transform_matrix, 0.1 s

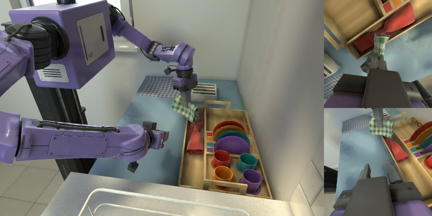R 394 -189 957, 15 83 -53, 98 -18 0, 48. L 471 38 948, 9 -8 -99, -67 -75 0, 4. Base. Camera 512 -716 1405, -16 83 -54, 98 18 -2
right matrix: 0.094 0.984 0.150 0.394 0.525 -0.178 0.832 -0.189 0.846 0.000 -0.534 0.957; gripper: 0.048
left matrix: 0.739 -0.667 0.094 0.471 -0.662 -0.745 -0.082 0.038 0.125 -0.002 -0.992 0.948; gripper: 0.004
base: 0.000 0.000 0.000

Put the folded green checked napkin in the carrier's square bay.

right matrix: 0.095 0.984 0.150 0.394 0.525 -0.177 0.832 -0.189 0.846 0.000 -0.533 0.957
left matrix: 0.863 -0.490 0.120 0.519 -0.486 -0.872 -0.064 0.040 0.137 -0.003 -0.991 0.951
